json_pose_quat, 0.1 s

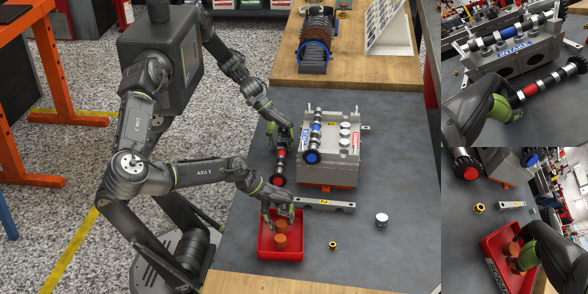R 414 -325 31, 17 -25 -95, 87 50 3, 23, tips 14 20 125, 15 71 126, 7 45 63, -10 42 56, -22 41 51. L 362 48 17, 1 -36 -93, -100 1 -2, 19, tips 15 -23 124, 15 -71 125, 7 -44 74, -10 -40 66, -21 -39 59. Base. Camera 560 -1371 1026, -23 79 -57, 97 22 -7
{"right": {"position": [0.414, -0.325, 0.031], "rotation": [0.139, 0.497, 0.854, -0.064], "gripper": 0.023, "thumb": [0.014, 0.020, 0.125], "index": [0.015, 0.071, 0.126], "middle": [0.007, 0.045, 0.063], "ring": [-0.010, 0.042, 0.056], "little": [-0.022, 0.041, 0.051]}, "left": {"position": [0.362, 0.048, 0.017], "rotation": [0.124, 0.689, -0.701, 0.135], "gripper": 0.019, "thumb": [0.015, -0.023, 0.124], "index": [0.015, -0.071, 0.125], "middle": [0.007, -0.044, 0.074], "ring": [-0.010, -0.040, 0.066], "little": [-0.021, -0.039, 0.059]}, "base": [0.000, 0.000, 0.000]}

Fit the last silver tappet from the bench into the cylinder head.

{"right": {"gripper": 0.025, "thumb": [0.015, 0.019, 0.125], "index": [0.015, 0.074, 0.126], "middle": [0.007, 0.045, 0.070], "ring": [-0.010, 0.039, 0.061], "little": [-0.021, 0.039, 0.057]}, "left": {"index": [0.015, -0.070, 0.125], "ring": [-0.010, -0.040, 0.065]}}
